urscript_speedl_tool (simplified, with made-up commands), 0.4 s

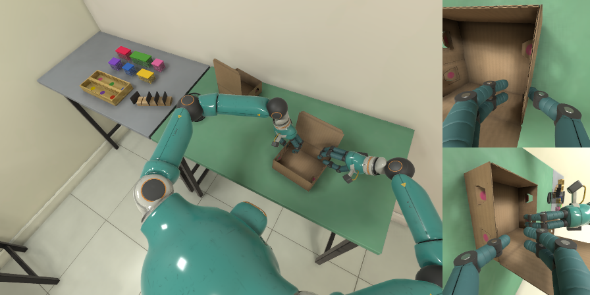R 285 817 433, -65 56 51, -44 -83 35, 21, tips 0 -18 144, 12 20 147, -12 20 147. L 178 856 519, 29 95 -8, -74 28 61, 28, tips 0 24 146, 12 -21 147, -12 -20 147. Base. Camera 1811, -11 84 53, 99 13 0

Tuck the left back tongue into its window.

right: speedl(in_tool([0.000, 0.000, 0.000, 0.00, 0.00, 0.00]), a=5)
right: rq_move(182)
right: set_thumb([0.000, -0.008, 0.002])
right: set_index([0.000, 0.000, 0.000])
right: set_middle([0.000, 0.000, 0.000])
left: speedl(in_tool([0.001, 0.031, -0.008, 0.00, 0.00, 0.00]), a=5)
left: rq_move(208)
left: set_thumb([0.000, -0.002, -0.001])
left: set_index([0.000, 0.000, 0.000])
left: set_middle([0.000, 0.000, 0.000])
set_base([0.000, 0.000, 0.000])
